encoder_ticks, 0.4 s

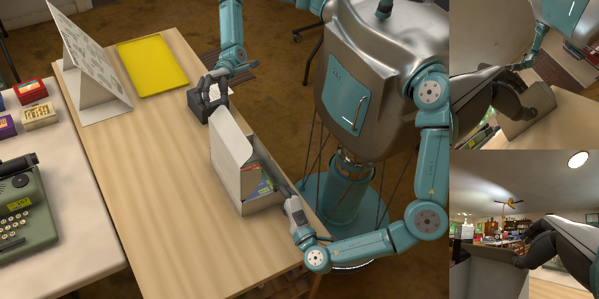R joints 99 58 -121 121 117 39 1, 519 -97 1029, 37 83 -41, 75 -1 66, 44, tips 15 17 125, 21 77 126, 4 76 125. L joints 37 43 -56 70 -22 73 61, 416 140 817, -1 -84 -55, 1 55 -84, 47, tips 15 -16 124, 21 -77 125, 5 -77 125. Torso joints 276. Base. Camera 877 734 1899, -28 -59 -76, -90 43 -1
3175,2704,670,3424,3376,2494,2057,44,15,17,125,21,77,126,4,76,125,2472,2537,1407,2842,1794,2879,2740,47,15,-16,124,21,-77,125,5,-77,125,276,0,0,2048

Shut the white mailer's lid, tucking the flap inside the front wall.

3191,2771,673,3453,3337,2455,2086,44,15,17,125,21,77,126,4,76,125,2472,2536,1402,2838,1786,2873,2741,32,15,-16,124,20,-70,124,5,-71,124,276,0,0,2048
